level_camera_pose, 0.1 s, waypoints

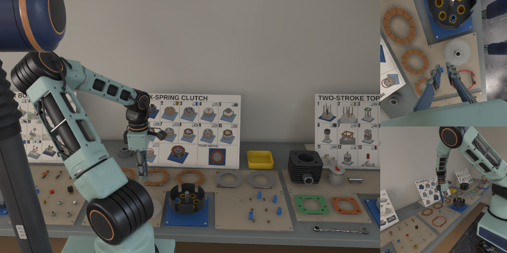R -174 719 1015, 1 100 -1, -6 -1 -100, 18. Base. Camera 824, -1 47 88, 100 2 0
R457680504501600499494499400018 B500500500

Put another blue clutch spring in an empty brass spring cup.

R448688509500600501495501400018
